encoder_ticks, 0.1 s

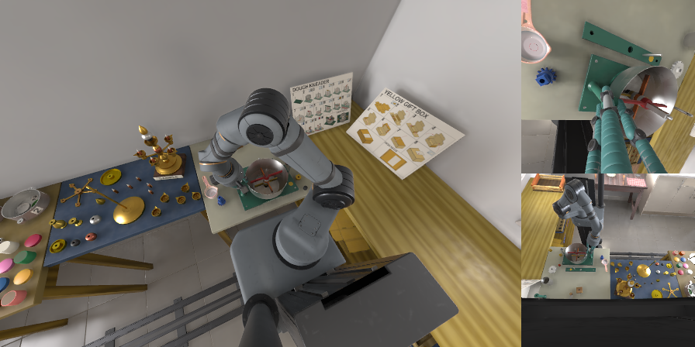R joints 59 -114 38 111 -39 49 2, 393 78 127, 17 -27 -95, 85 -44 28, 29. Torso joints 803. Base. Head -22 58. Camera 3 143 822, 49 -20 -85, -37 -93 0
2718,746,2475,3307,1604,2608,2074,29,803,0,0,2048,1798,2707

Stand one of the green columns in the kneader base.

2718,749,2483,3304,1603,2601,2077,20,802,0,0,2048,1800,2705
